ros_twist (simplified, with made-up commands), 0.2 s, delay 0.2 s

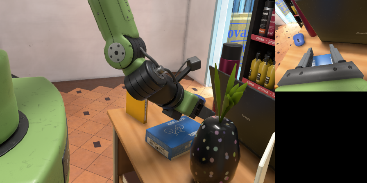R 478 244 734, 79 28 -54, 33 -94 0, 56. Camera 135 -288 1043, 28 88 -39, 96 -29 3

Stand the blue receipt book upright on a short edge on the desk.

twist: {linear: {x: 0.040, y: 0.013, z: -0.070}, angular: {x: 0.00, y: 0.00, z: 0.00}}
gripper: {position: 0.056}
